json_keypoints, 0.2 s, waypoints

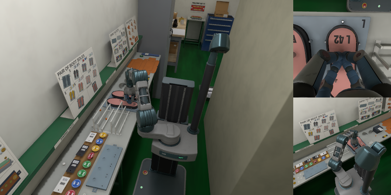R -297 -389 909, 0 -1 -100, 73 -69 0, 1, tips 0 -10 158, 11 0 159, 0 10 159, -11 0 159. Base. Camera 967 -11 1855, -81 -15 -56, -21 98 5
{"arm": {"points": [-296.2, -387.5, 1028.7, -304.0, -381.4, 908.6, -289.0, -395.6, 908.7], "thumb": [0.0, -10.0, 158.4], "index": [10.6, 0.0, 159.3], "middle": [0.0, 9.7, 159.5], "ring": [-10.9, 0.0, 159.0]}, "base": [0.0, 0.0, 0.000]}

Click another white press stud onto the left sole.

{"arm": {"points": [-296.9, -387.3, 1025.5, -304.0, -380.7, 905.5, -289.4, -394.4, 905.6], "thumb": [0.0, 0.6, 152.3], "index": [-7.9, 0.0, 148.9], "middle": [0.0, -8.4, 148.9], "ring": [5.8, 0.0, 149.4]}, "base": [0.1, 0.0, 0.000]}
